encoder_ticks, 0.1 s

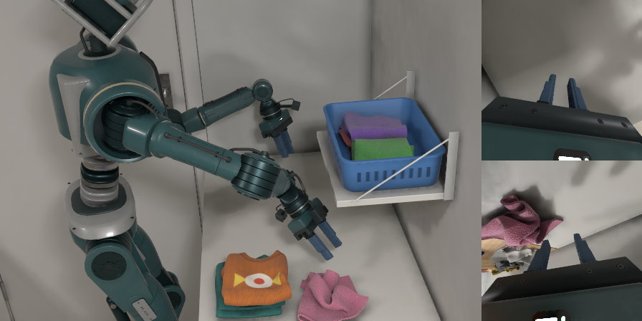R joints 74 44 -115 101 31 -78 -54, 490 -304 843, 45 -45 -77, 71 70 0, 46. L joints 27 11 -11 85 29 -93 -36, 543 180 868, 24 -28 -93, -75 -66 0, 24. Torso joints 466. Base. Camera -25 -1564 1845, 20 85 -48, 96 -27 -8
2893,2543,735,3194,2403,1166,1439,46,2360,2172,1924,3010,2378,995,1638,24,466,0,0,2048

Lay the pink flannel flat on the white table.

2904,2575,725,3192,2401,1227,1382,33,2360,2172,1924,3010,2378,995,1638,24,466,0,0,2048
